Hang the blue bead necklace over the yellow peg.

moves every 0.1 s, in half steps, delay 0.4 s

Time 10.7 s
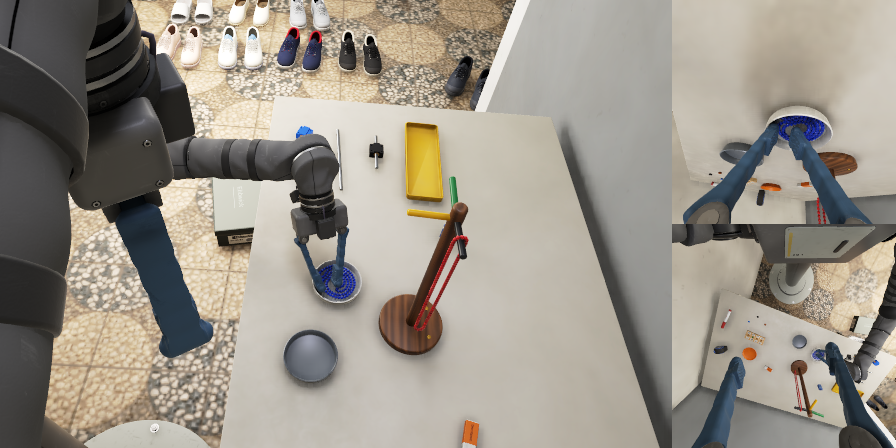C554 R473584301500600500451500587124e473552224 L512723377517587453594500535017e418678415

L498500498
L494500496
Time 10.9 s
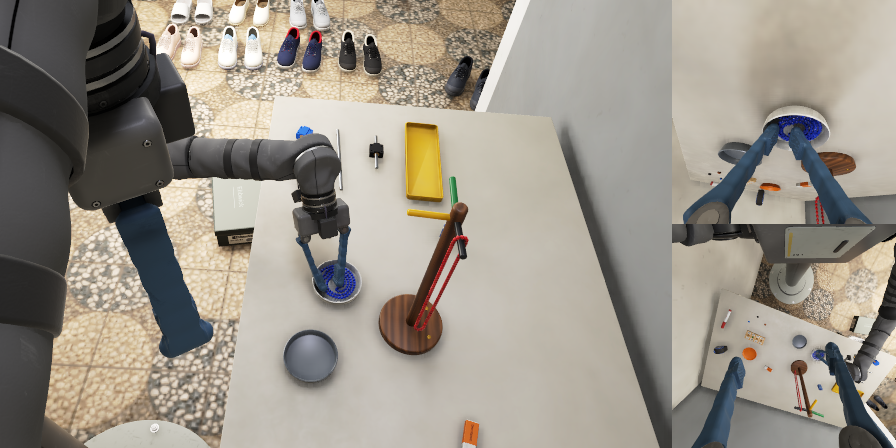C554 R473584301500600500451500587124e473552224 L513723378517587453594500535017e419678415

L492504496
L494506498
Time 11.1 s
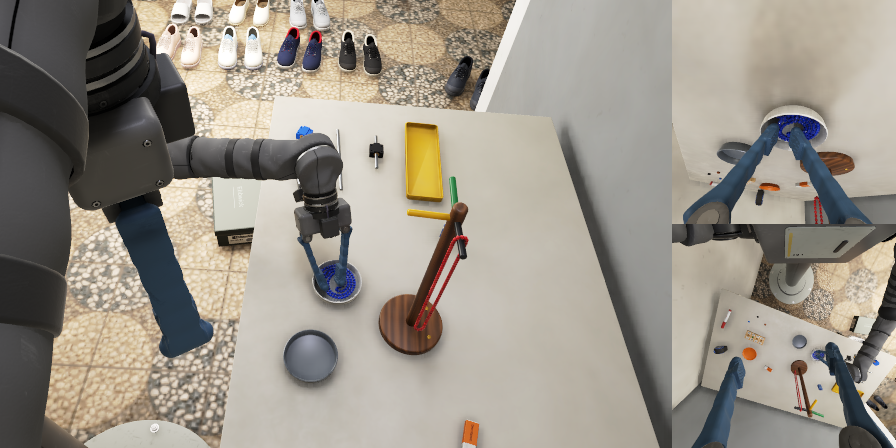C554 R473584301500600500451500587124e473552224 L513723378517587453594500535017e420677415

L496506498
L498506500
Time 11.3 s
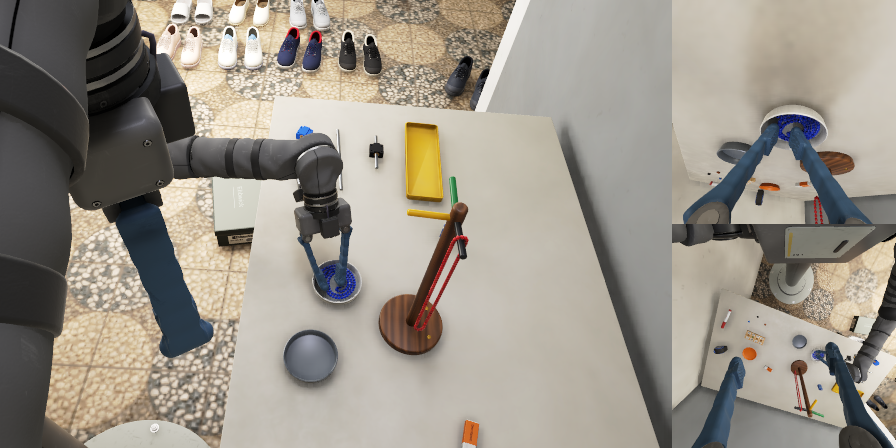C554 R473584301500600500451500587124e473552224 L513723378517587453594500535017e420677415

hold
hold
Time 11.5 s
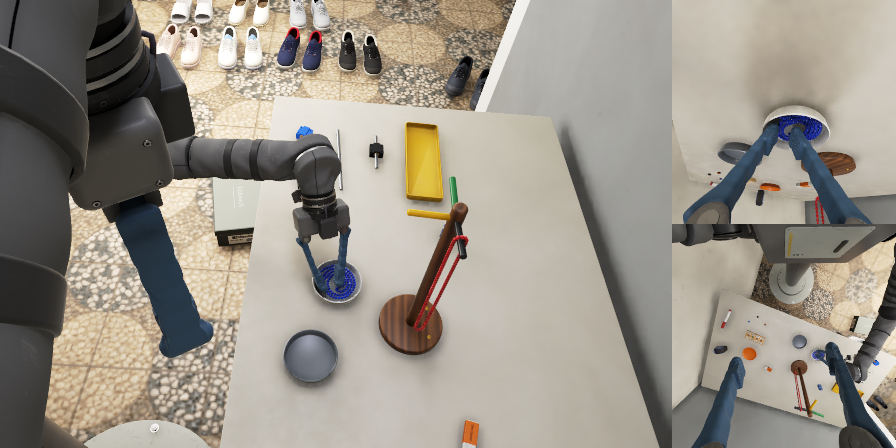C554 R473584301500600500451500587124e473552224 L513724377517587453594500535017e419678415

L500504500500500500491
L500502500500500500491
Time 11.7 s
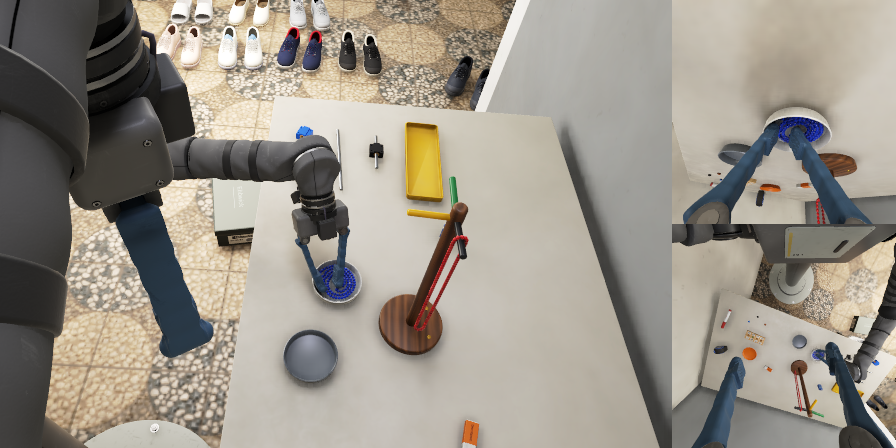C554 R473584301500600500451500587124e473552224 L512724377517587453594500535017e418678415

L500502500500500500491
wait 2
L500502500500500500492
hold
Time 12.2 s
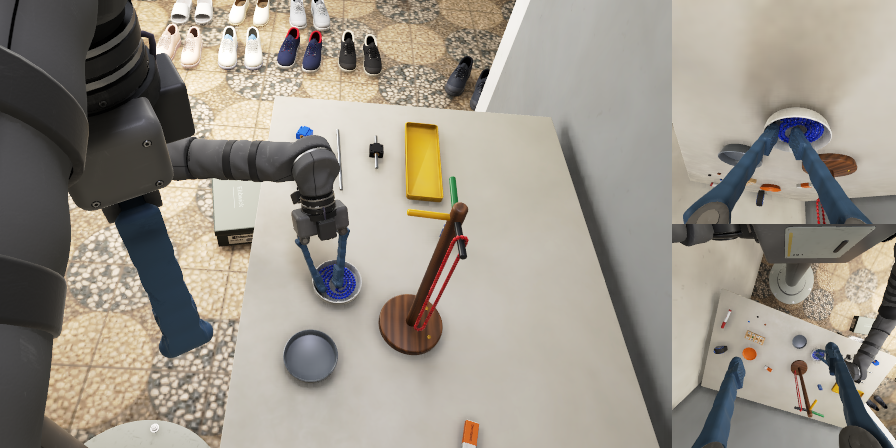C554 R473584301500600500451500587124e473552224 L512724377517587453594500535017e418678415

hold
hold
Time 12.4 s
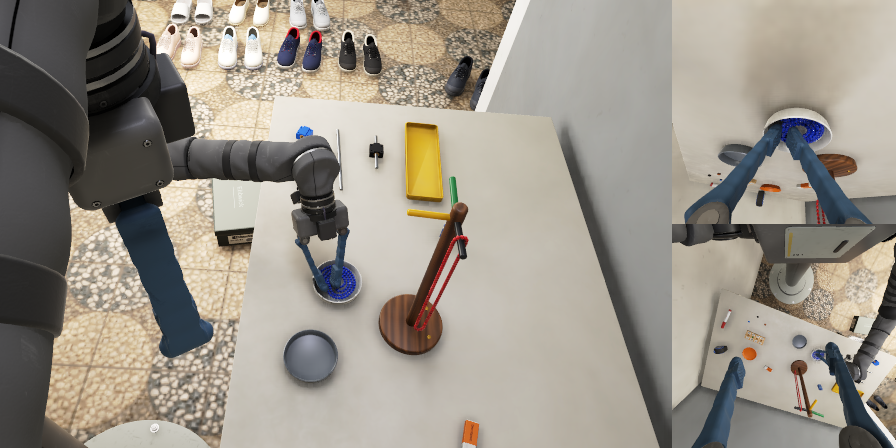C554 R473584301500600500451500587124e473552224 L512724377517587453594500535008e418678415

hold
L500502500
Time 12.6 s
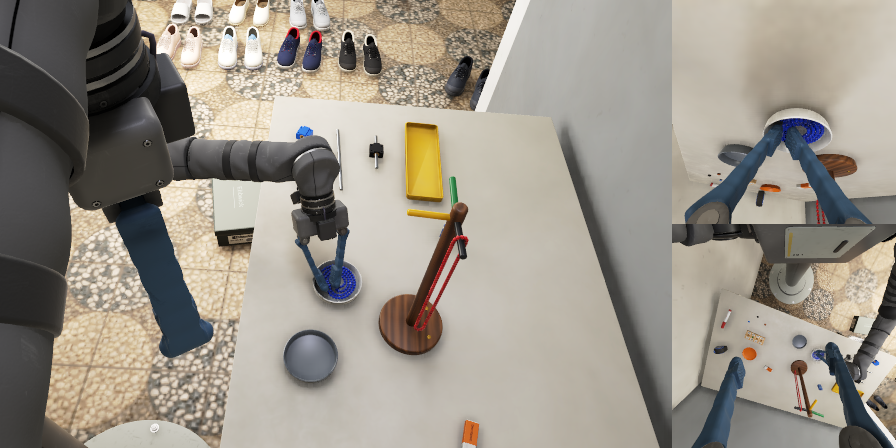C554 R473584301500600500451500587124e473552224 L512724377517587453594500535006e418678415

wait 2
L500494500
L500484498
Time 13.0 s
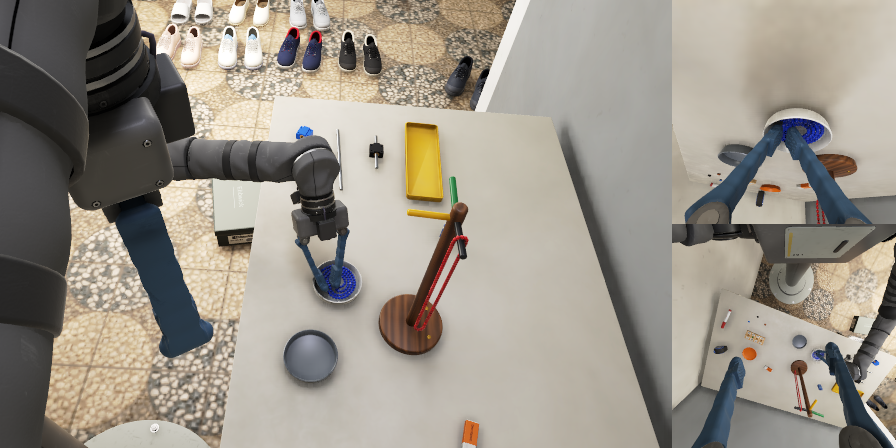C554 R473584301500600500451500587124e473552224 L512724377517587453594500535006e418678415

L500462498
L500440500
L500412500498498500500
L500390500498494500500
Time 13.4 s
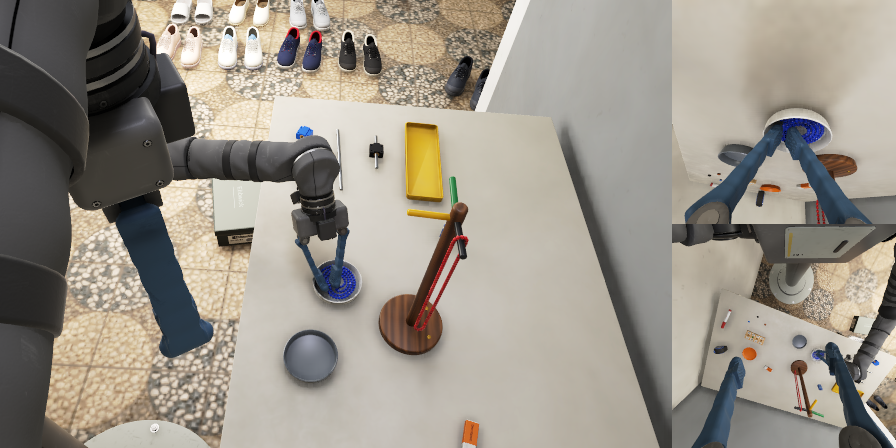C554 R473584301500600500451500587124e473552224 L512724377517587453594500535006e418678415

L500366502496488498500
L502346502494482498500e514454524
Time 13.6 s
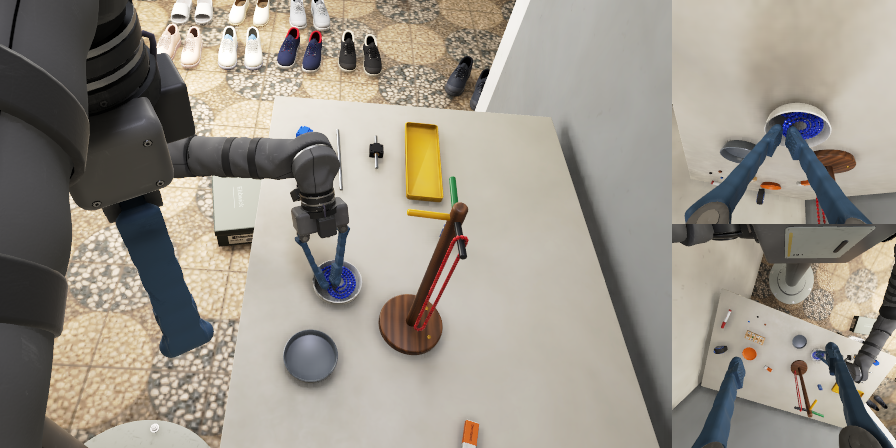C554 R473584301500600500451500587124e473552224 L512721377518587453594500535006e418677416

L502334502492476498500
L504328500492472498500
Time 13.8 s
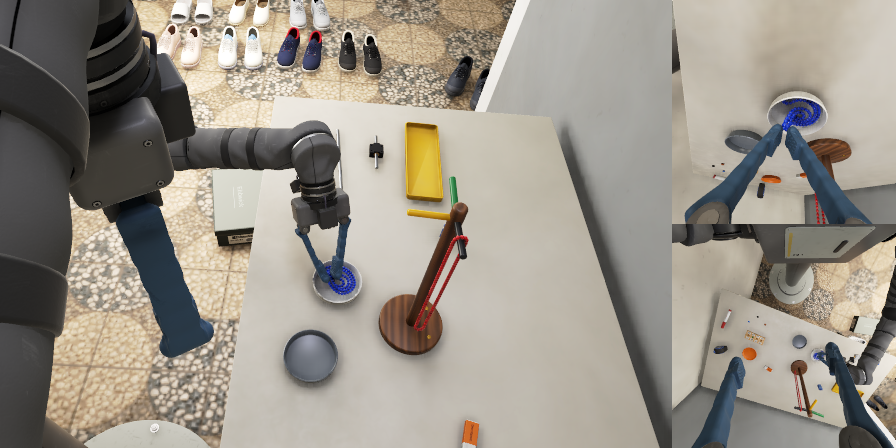C554 R473584301500600500451500587124e473552224 L512713377518587453593500536006e419675418

L506326494492472496500
L510324488492470496500
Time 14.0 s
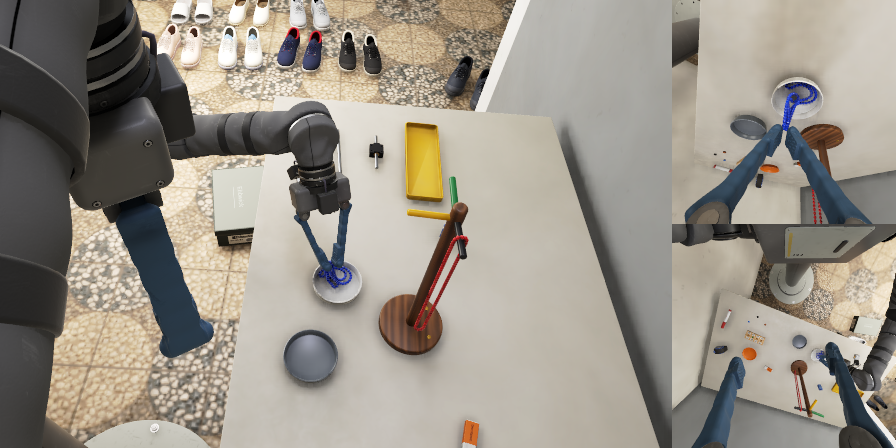C554 R473584301500600500451500587124e473552224 L512701377521586453592499540006e420671420

L518326482492470496500e550432498
L524326474492470494500
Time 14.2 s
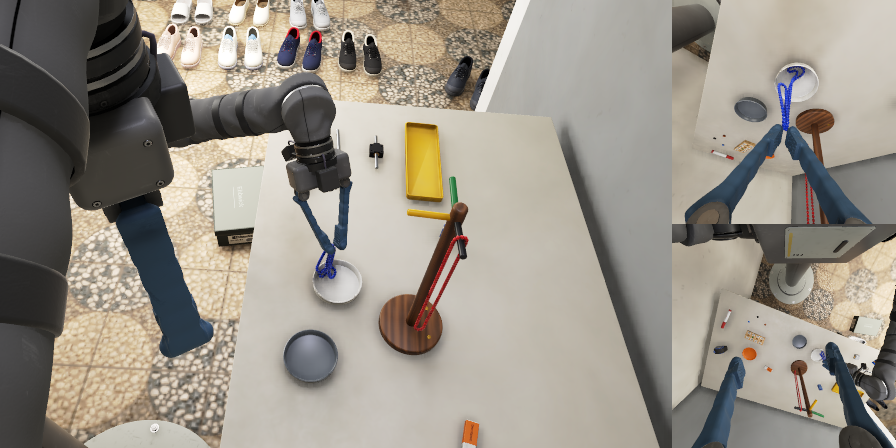C554 R473584301500600500451500587124e473552224 L513691378524585453590499544006e421667422

L532326466492470494500
L538324460492468494500e564394481
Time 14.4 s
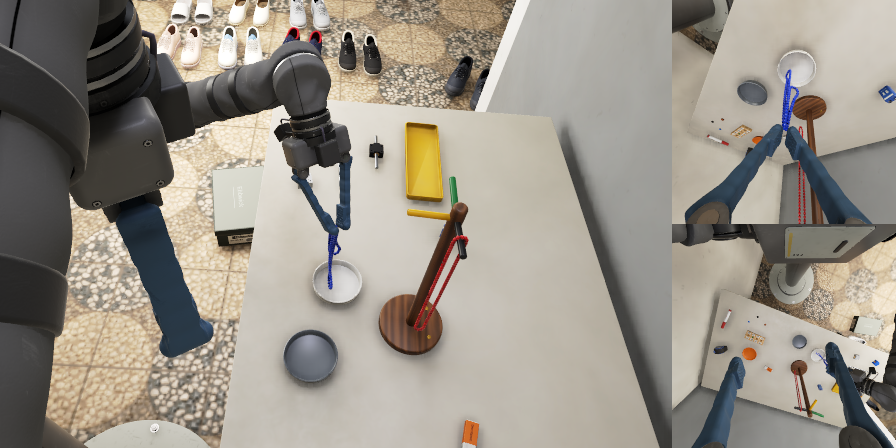C554 R473584301500600500451500587124e473552224 L513672377530584454584500554006e423662424

L544326454494468494500e564382473
L546330450494468492500e562380465
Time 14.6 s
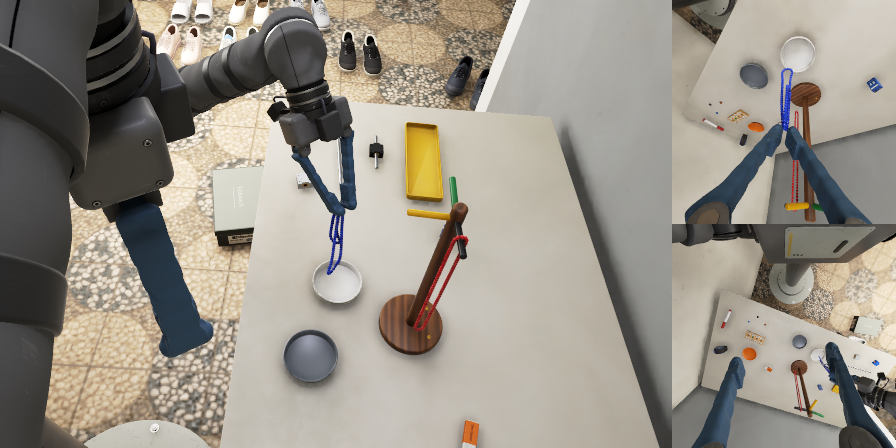C554 R473584301500600500451500587124e473552224 L515657376535582455579500561006e427656424

L544344452494468492500e548382466
L538362458494468490500
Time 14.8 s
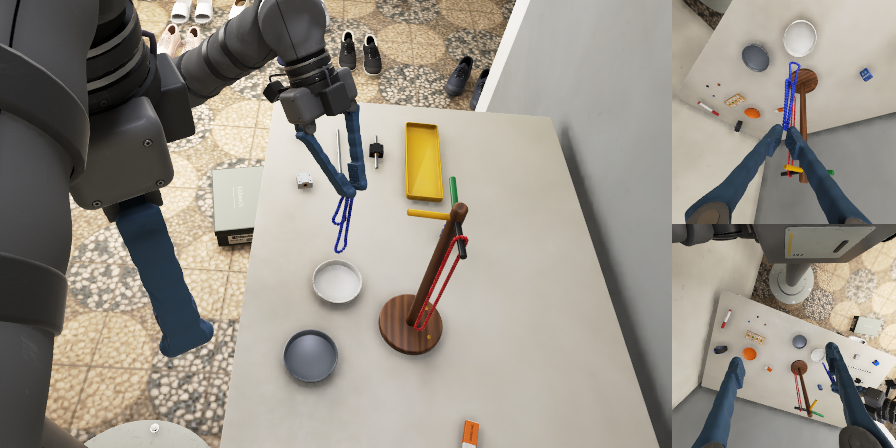C554 R473584301500600500451500587124e473552224 L517646373539581456575500567006e433649423

L532386466494470492500
L526408474496474492500
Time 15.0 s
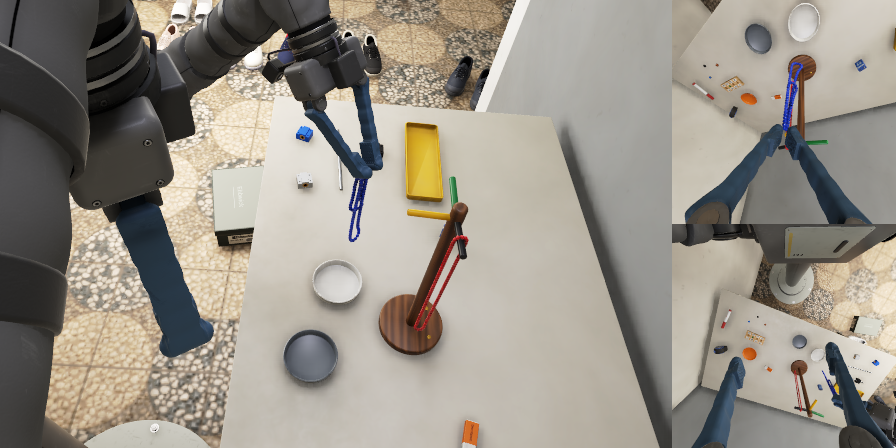C554 R473584301500600500451500587124e473552224 L520631370544580459568500573006e438639421

L518434482498480494500
L512458488498486494500
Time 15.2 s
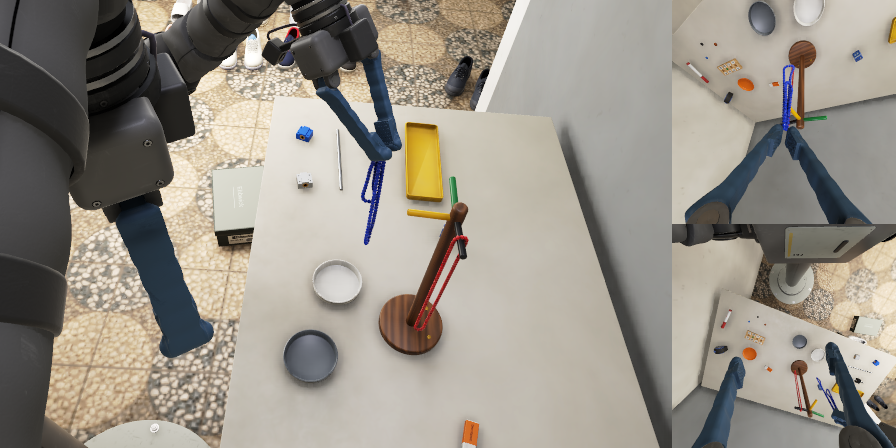C554 R473584301500600500451500587124e473552224 L524617365549578462561500579006e443628417

L506478494
hold
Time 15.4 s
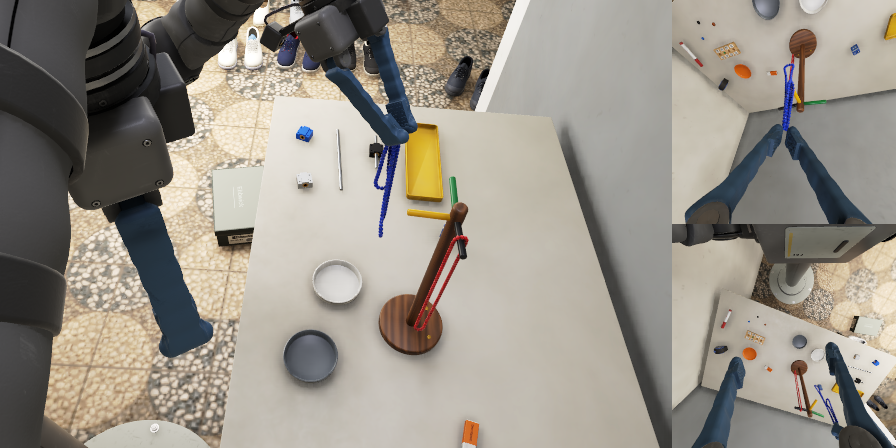C554 R473584301500600500451500587124e473552224 L528604361555576466552501586006e446620414

hold
hold
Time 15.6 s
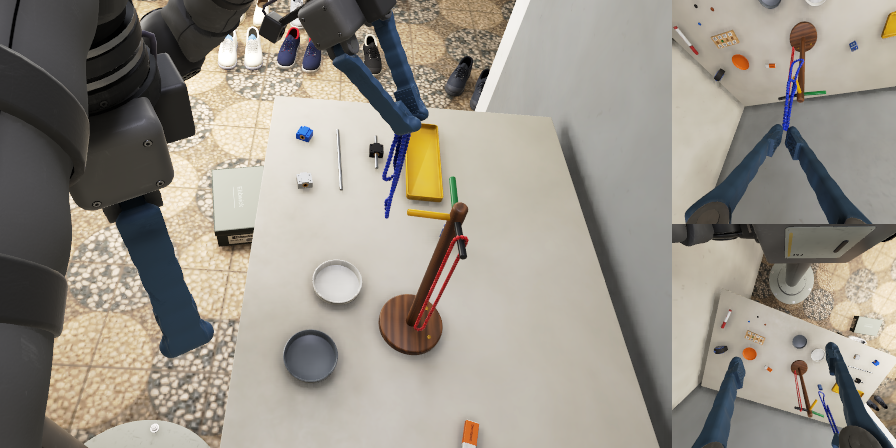C554 R473584301500600500451500587124e473552224 L529599360558575469547500588006e448615412

hold
hold
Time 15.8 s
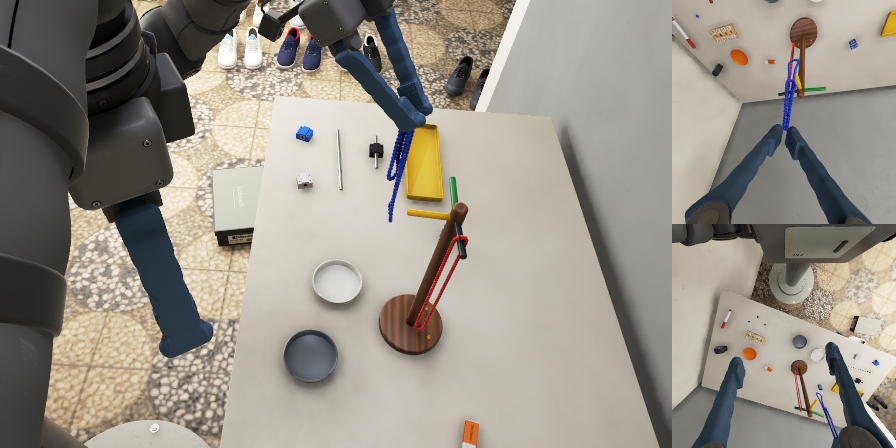C554 R473584301500600500451500587124e473552224 L530597359560574470545500589006e448613411

hold
hold
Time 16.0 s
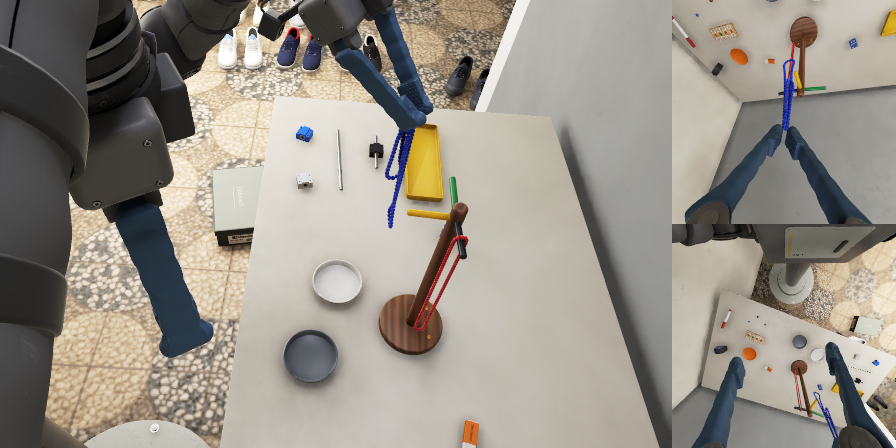C554 R473584301500600500451500587124e473552224 L530597359560574470545500590006e448613411

hold
hold
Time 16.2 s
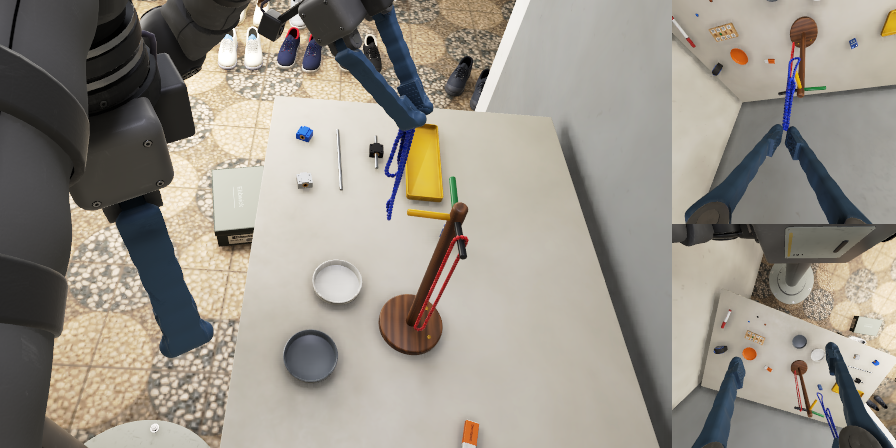C554 R473584301500600500451500587124e473552224 L530597359560574470545500589006e448613411

hold
hold
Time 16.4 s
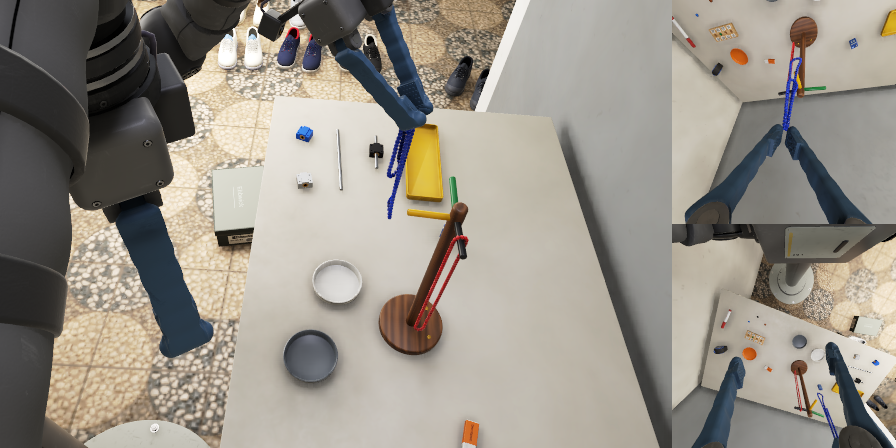C554 R473584301500600500451500587124e473552224 L530597359560574470545500589006e448613411

hold
hold
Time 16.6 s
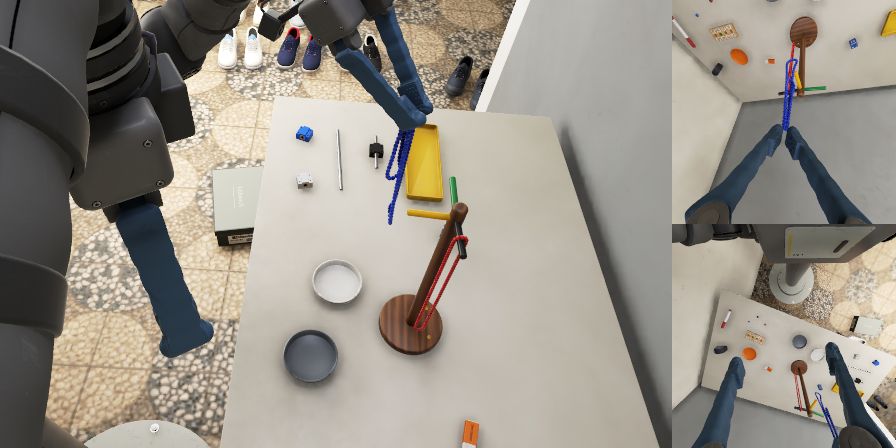C554 R473584301500600500451500587124e473552224 L530597359560574470545500589006e448613411

hold
hold
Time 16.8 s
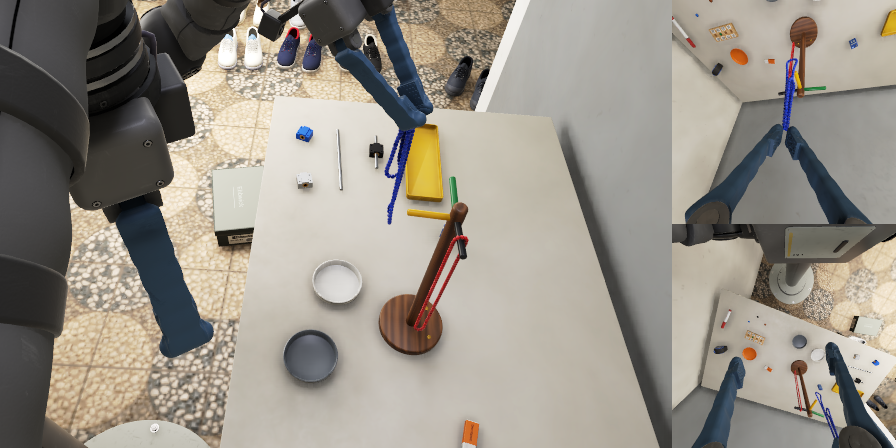C554 R473584301500600500451500587124e473552224 L530597359560574470545500589006e448613411

hold
hold
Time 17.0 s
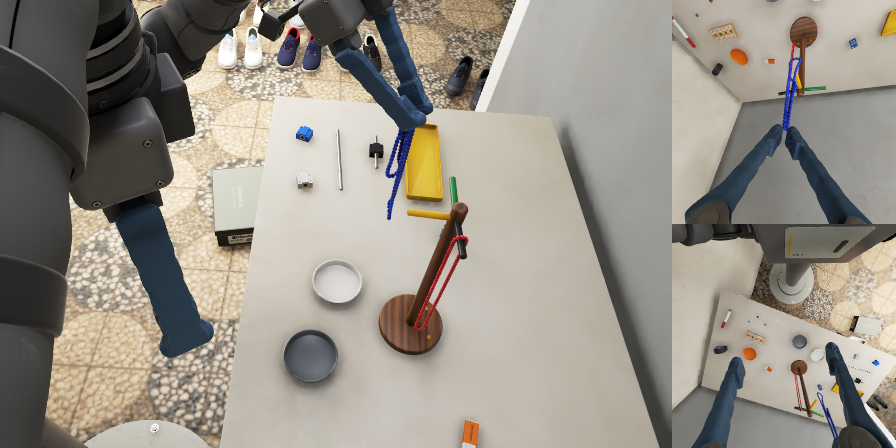C554 R473584301500600500451500587124e473552224 L530597359560574470545500589006e448613411

hold
hold
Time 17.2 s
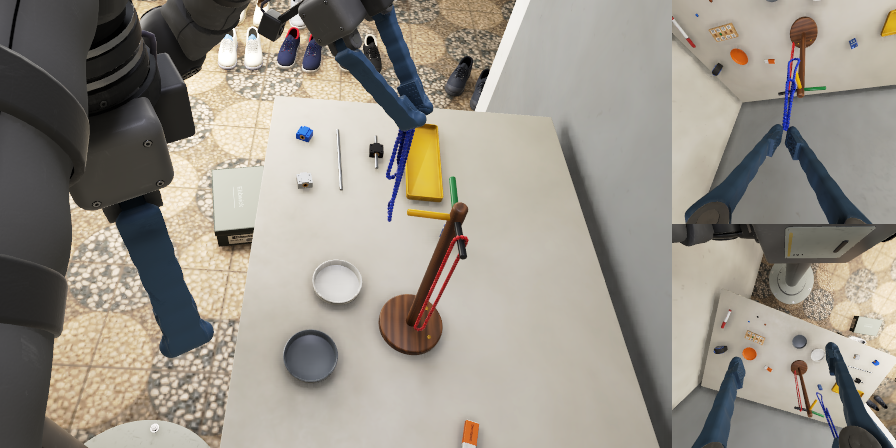C554 R473584301500600500451500587124e473552224 L530597359560574470545500589006e448613411

hold
hold
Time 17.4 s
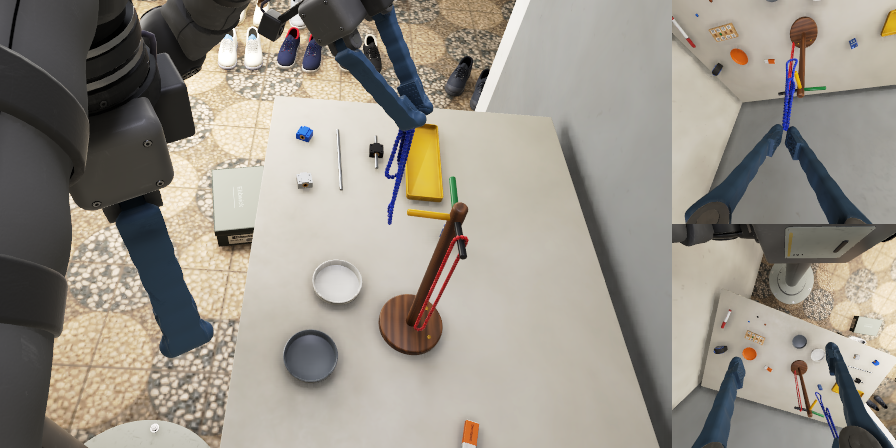C554 R473584301500600500451500587124e473552224 L530597359560574470545500589006e448613411

hold
hold
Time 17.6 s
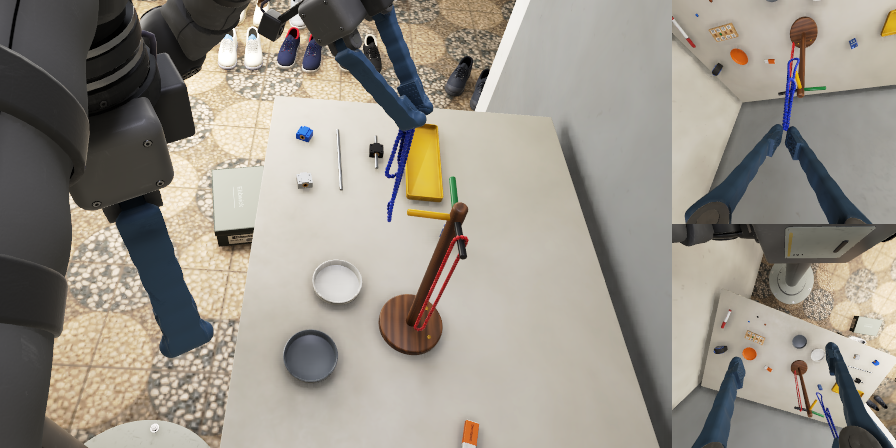C554 R473584301500600500451500587124e473552224 L530597359560574470545500589006e448613411

hold
hold
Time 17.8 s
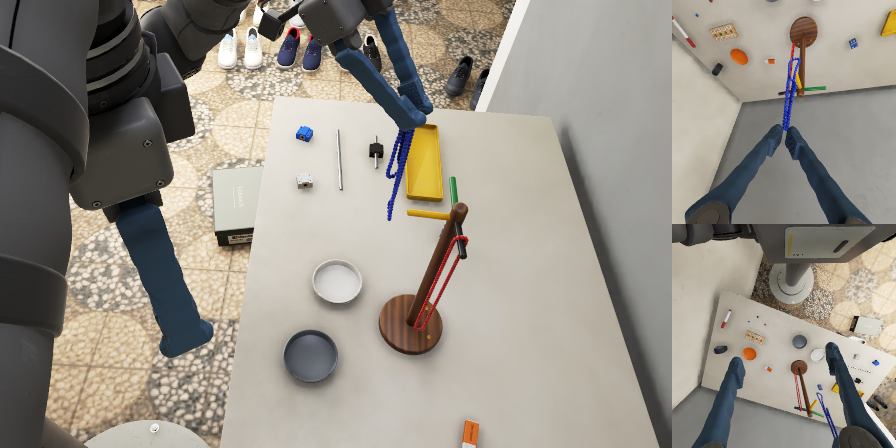C554 R473584301500600500451500587124e473552224 L530597359560574470545500589006e448613411

hold
hold
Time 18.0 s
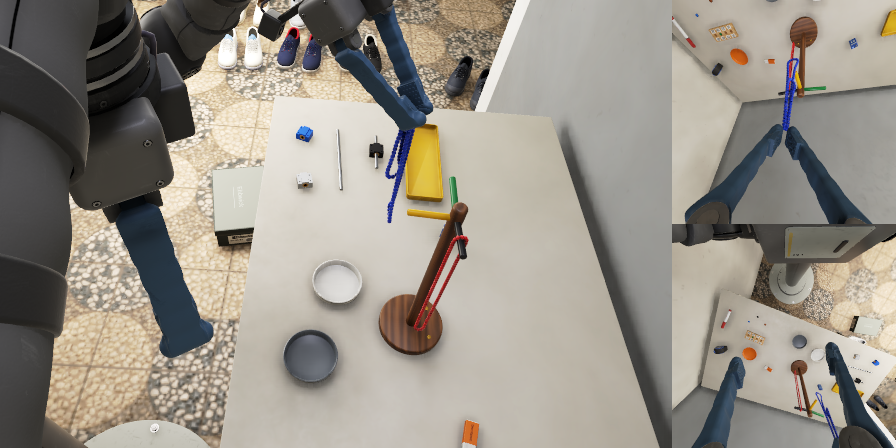C554 R473584301500600500451500587124e473552224 L530597359560574470545500589006e448613411

hold
hold
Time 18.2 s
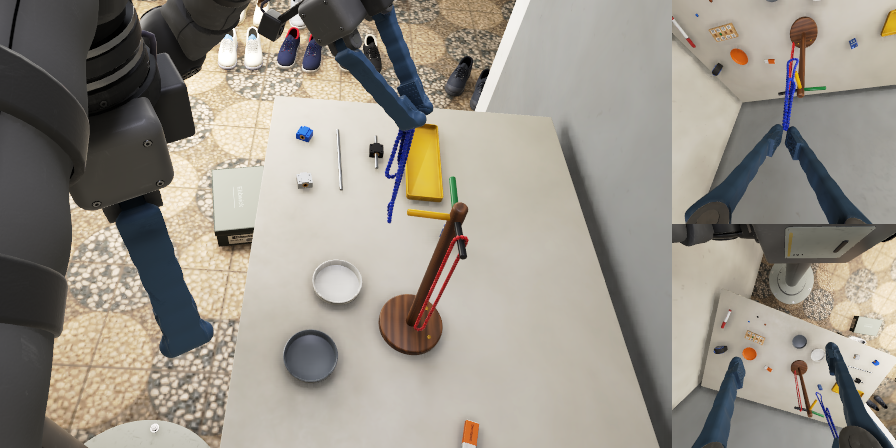C554 R473584301500600500451500587124e473552224 L530597359560574470545500589006e448613411

L506502500
L512502500
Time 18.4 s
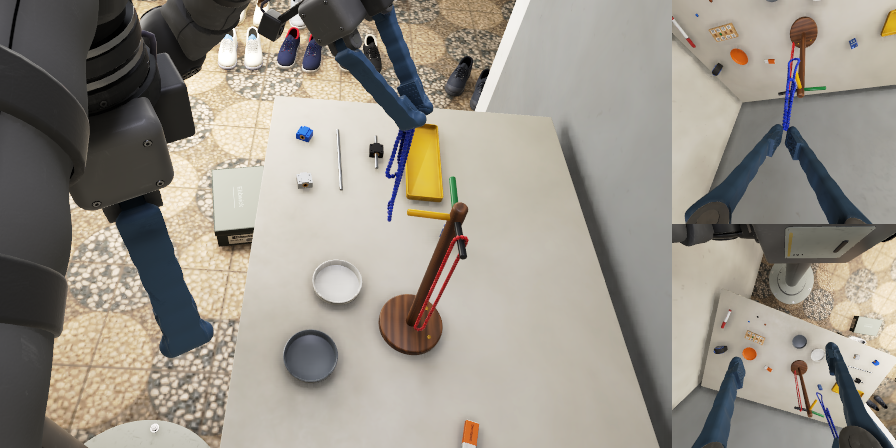C554 R473584301500600500451500587124e473552224 L530597359560574470545500589006e448613411

L516504500
L516504498502500500500
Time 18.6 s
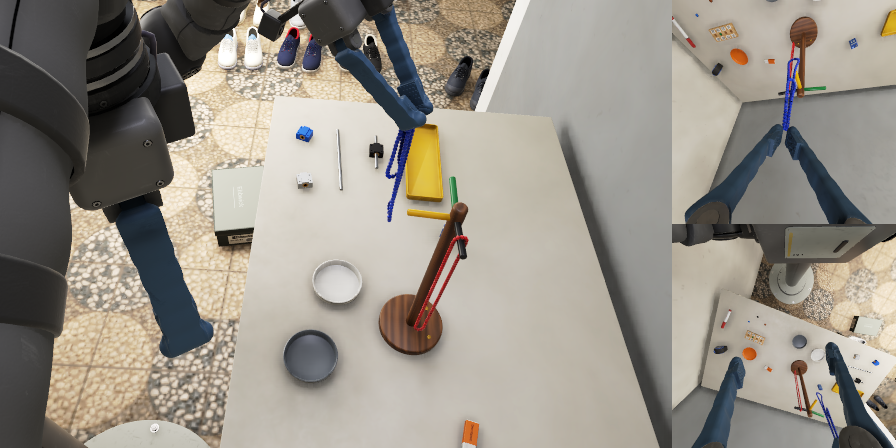C554 R473584301500600500451500587124e473552224 L530597359560574470545500589006e448613411

L516504498
L516504500
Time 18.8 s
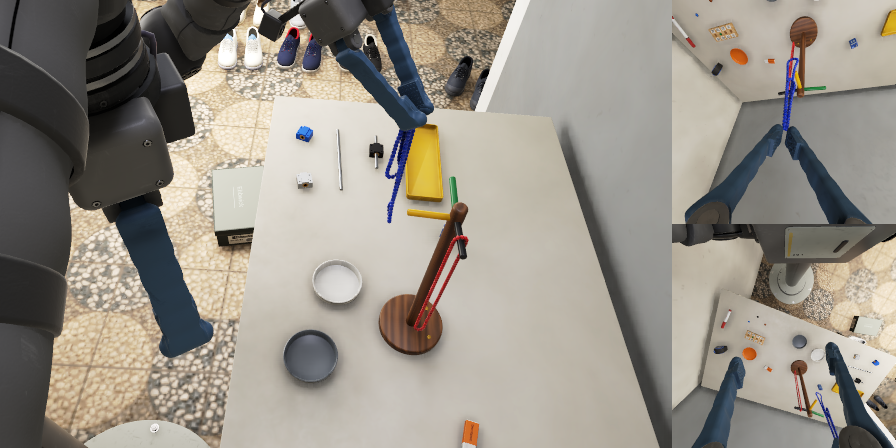C554 R473584301500600500451500587124e473552224 L530597360560574470545500589006e448613411

L518502500
L518502500
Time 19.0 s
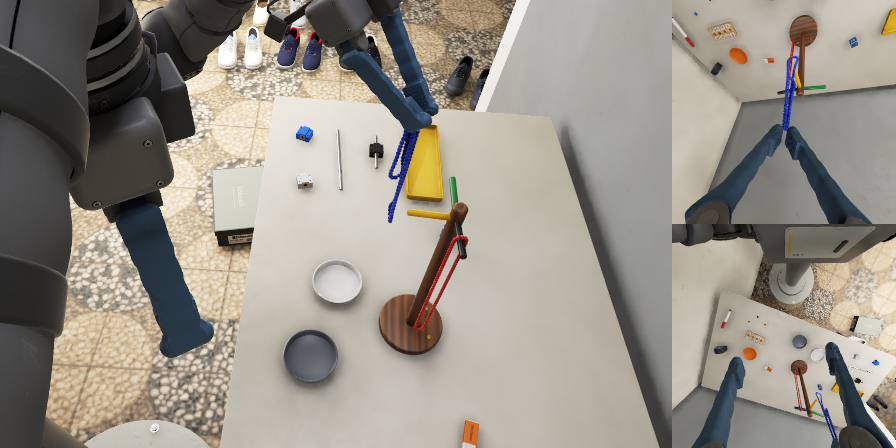C554 R473584301500600500451500587124e473552224 L532597360560574470545500589006e449613410

L524502500
L530502500
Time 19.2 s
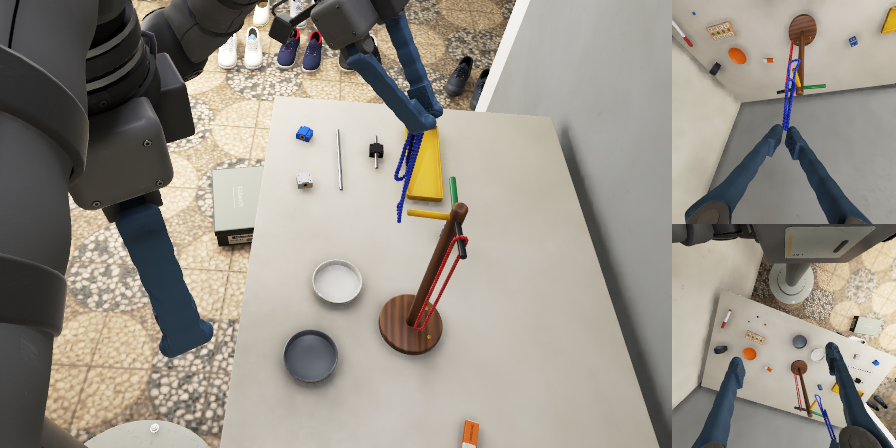C554 R473584301500600500451500587124e473552224 L533598359560574470545500589006e449613410

L536500498
L538500498e506480486
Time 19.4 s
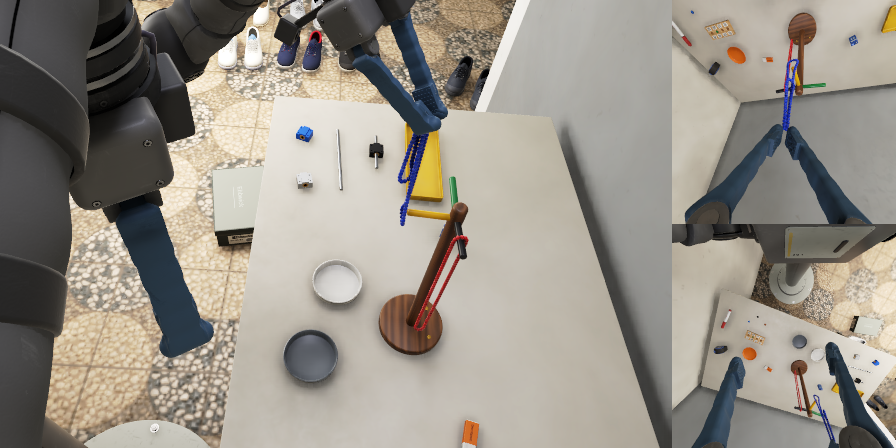C554 R473584301500600500451500587124e473552224 L534598359560574470545500589006e450613409

L534504502
L528510506
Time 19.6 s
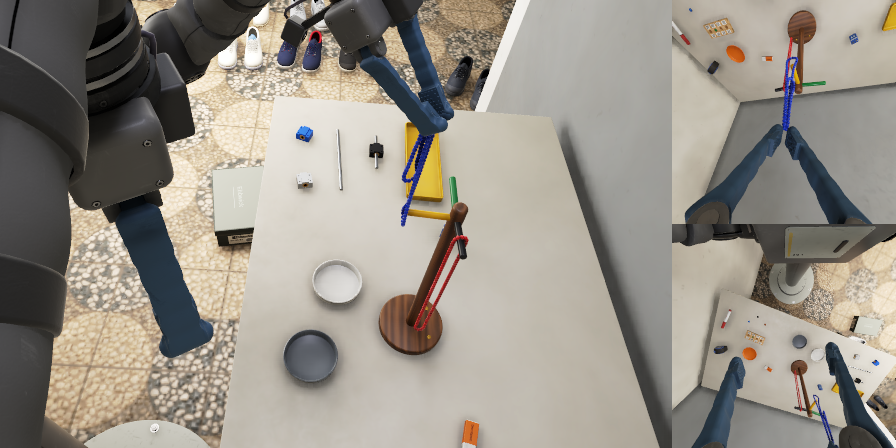C554 R473584301500600500451500587124e473552224 L536598359560574470545500589006e450613408

L520524514
L512538522
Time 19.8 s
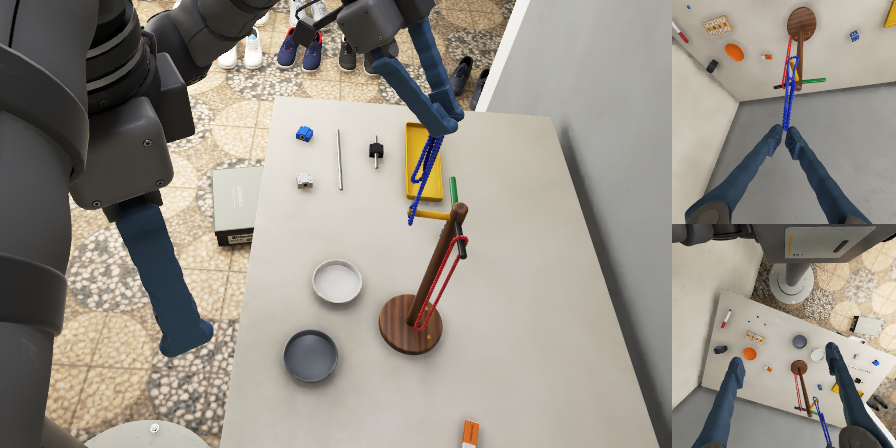C554 R473584301500600500451500587124e473552224 L540598359560575470545500589006e451612406

L506552532
L502562536
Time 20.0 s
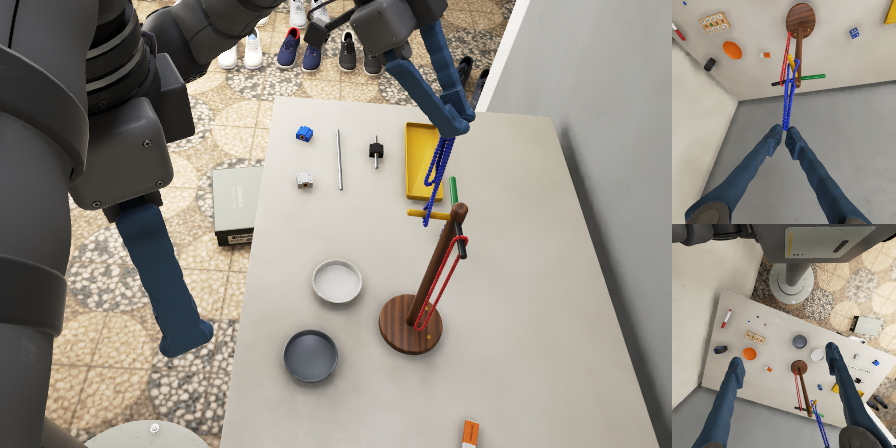C554 R473584301500600500451500587124e473552224 L542599359560575470545500589006e452610405

L500574532498500496500
L500582526496500492500
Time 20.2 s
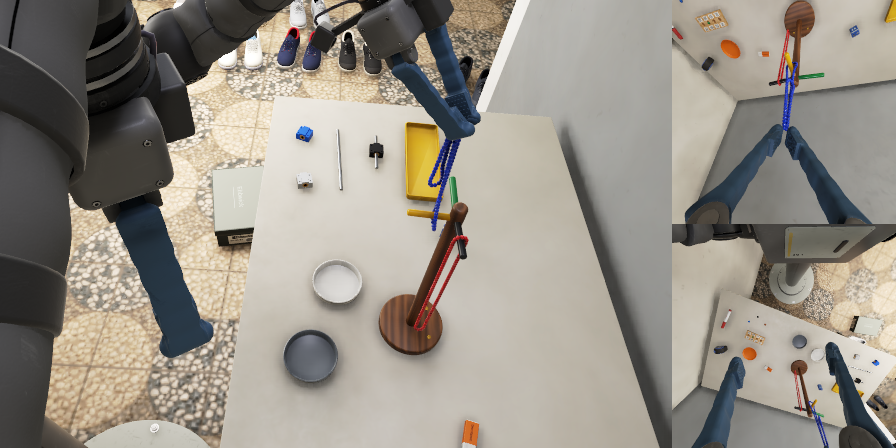C554 R473584301500600500451500587124e473552224 L544601360560574470545500589006e452611405

L500590524494500490500
L500594522494500490500
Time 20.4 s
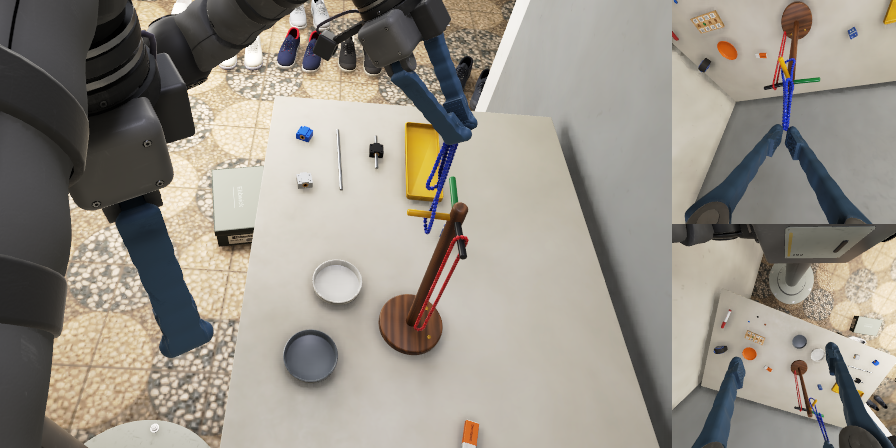C554 R473584301500600500451500587124e473552224 L545604362560574470545499589006e451614407

L500598520494500490500
L500600516496500492500
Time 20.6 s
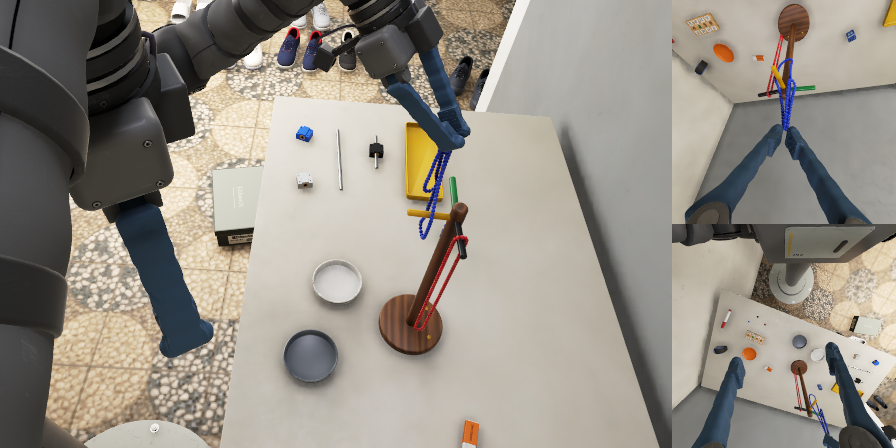C554 R473584301500600500451500587124e473552224 L545612366561573470545499589006e450619409

L500600512
L500602506
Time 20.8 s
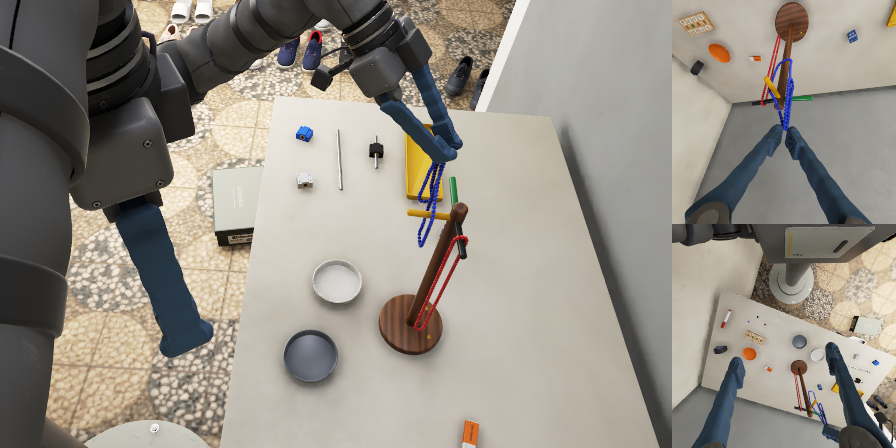C554 R473584301500600500451500587124e473552224 L545619368563571469545500589006e448628412

L500602504
L500602502
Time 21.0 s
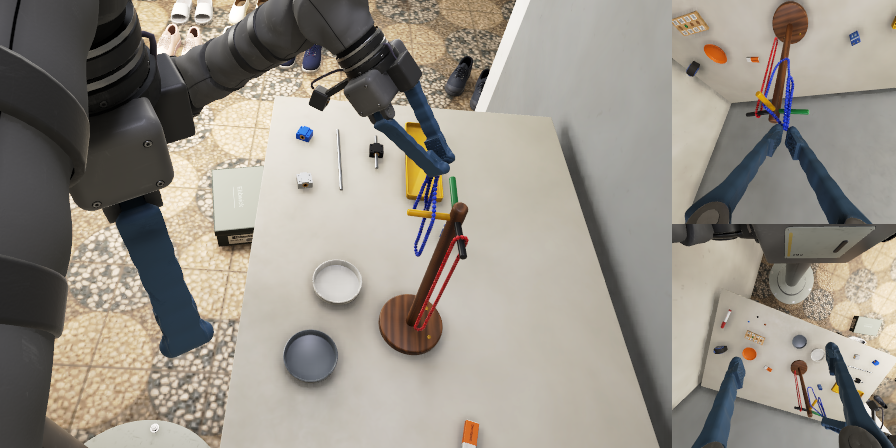C554 R473584301500600500451500587124e473552224 L545628370565568468545500590006e445636414

L500600498
L500598492
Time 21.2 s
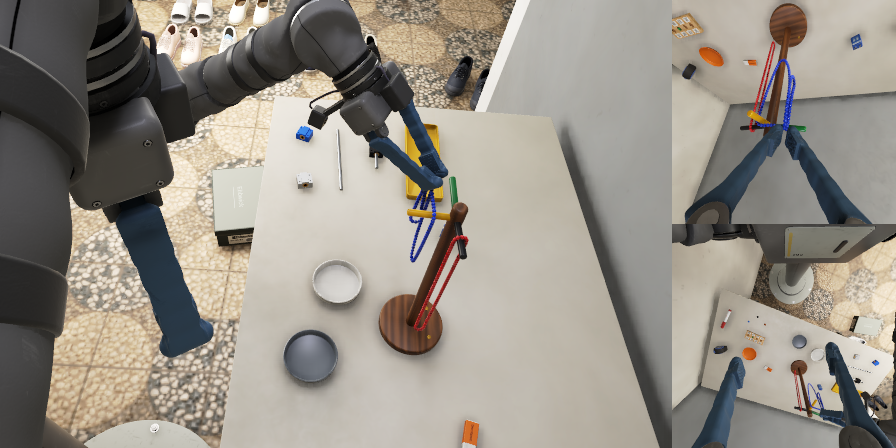C554 R473584301500600500451500587124e473552224 L545636370566567467545500589006e442644415

L498592490
L498584488e478560482
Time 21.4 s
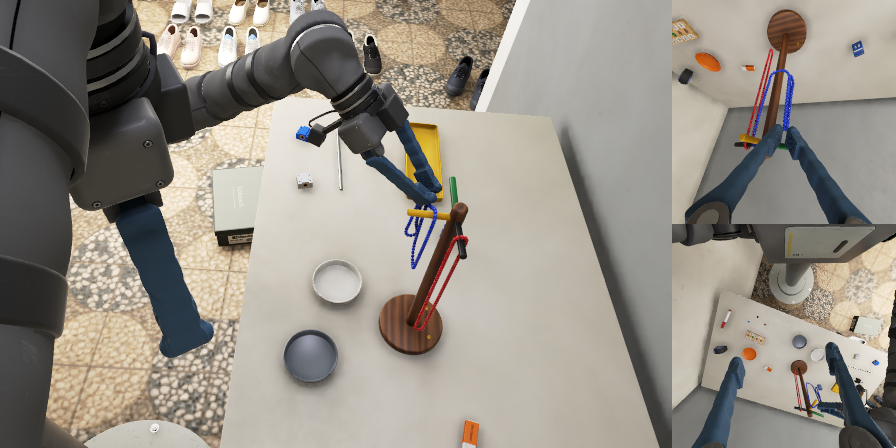C554 R473584301500600500451500587124e473552224 L545645371566567467545500589006e440650415

L498574488
L500564486
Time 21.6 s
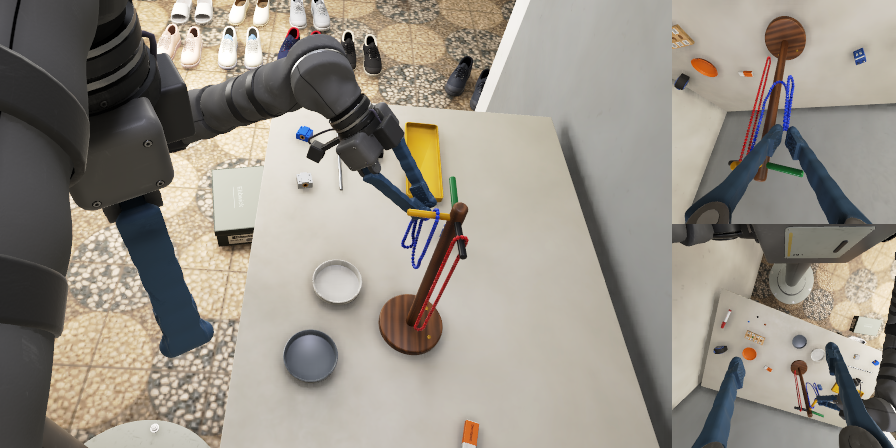C554 R473584301500600500451500587124e473552224 L545652371566567467545500589006e437656415

L500552490
L500538492
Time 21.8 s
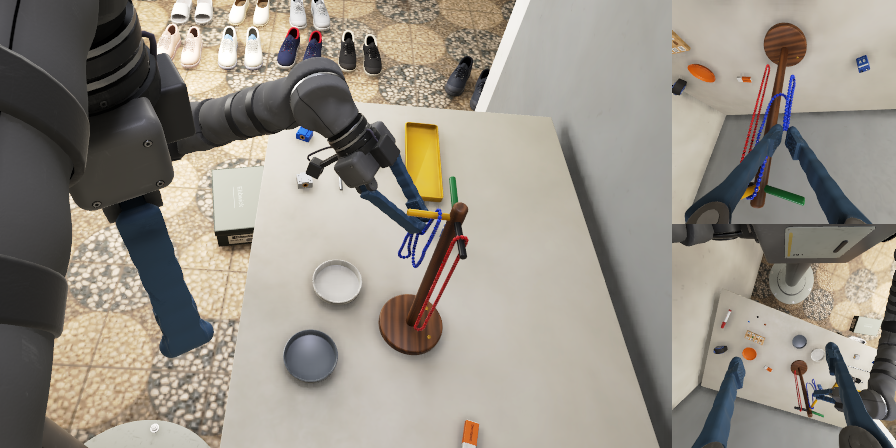C554 R473584301500600500451500587124e473552224 L545660370566567467545500589006e435661414

L500524496
hold
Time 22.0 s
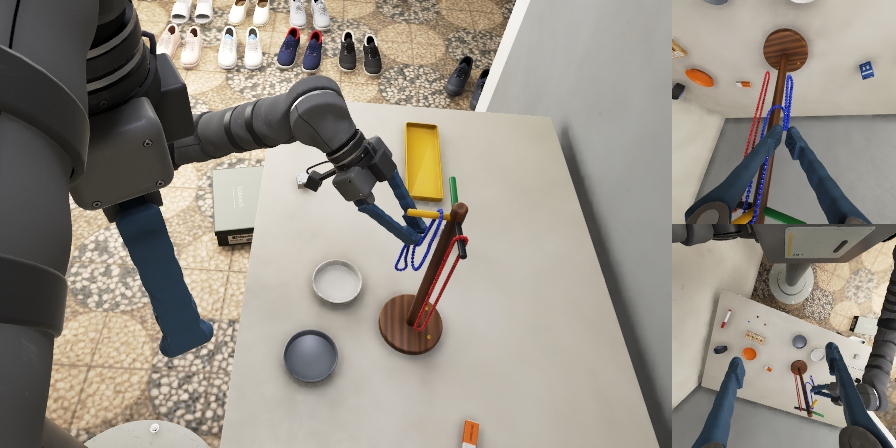C554 R473584301500600500451500587124e473552224 L545668368566567467545500589006e434666412

hold
hold
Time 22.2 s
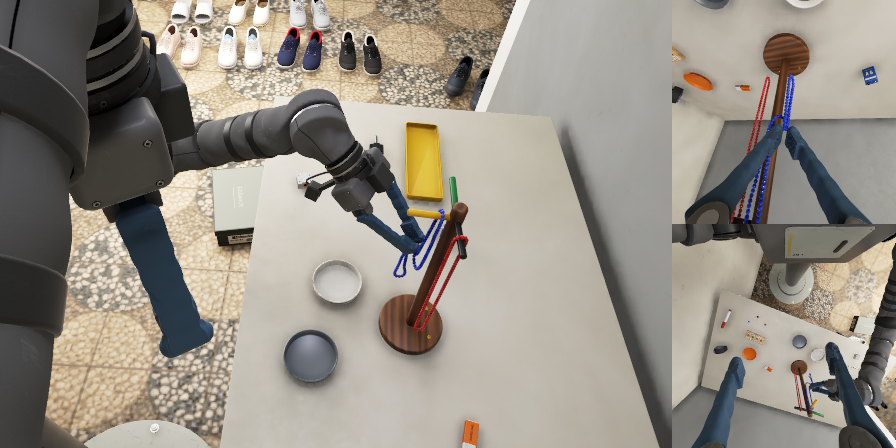C554 R473584301500600500451500587124e473552224 L545672368566567467545500589006e432669411

hold
hold
